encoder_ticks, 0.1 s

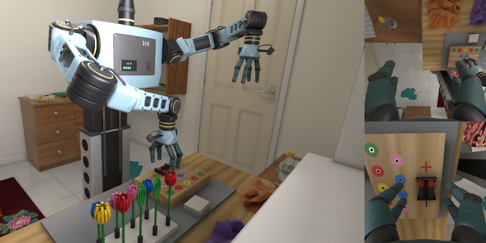R joints 69 17 -107 110 -117 77 100, 292 5 87, -1 0 -100, -100 -1 1, 80, tips 19 -50 131, 19 46 132, -19 47 132, -19 -48 132. L joints 134 67 -118 108 -70 98 -52, 428 316 405, 0 0 -100, 0 -100 0, 112, tips 19 66 131, 19 -66 131, -19 -66 131, -19 66 131. Torso joints 787. Base. Camera 825 -554 465, -61 74 -27, 76 65 7
2830,2238,832,3305,712,2924,3182,80,19,-50,131,19,46,132,-19,47,132,-19,-48,132,3578,2806,701,3273,1248,3159,1458,112,19,66,131,19,-66,131,-19,-66,131,-19,66,131,787,0,0,2048

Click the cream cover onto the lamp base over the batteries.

2865,2258,848,3220,772,2894,3048,86,19,-51,131,19,50,131,-19,50,131,-19,-51,131,3579,2808,701,3276,1247,3159,1459,112,19,66,131,19,-66,131,-19,-66,131,-19,66,131,787,0,0,2048
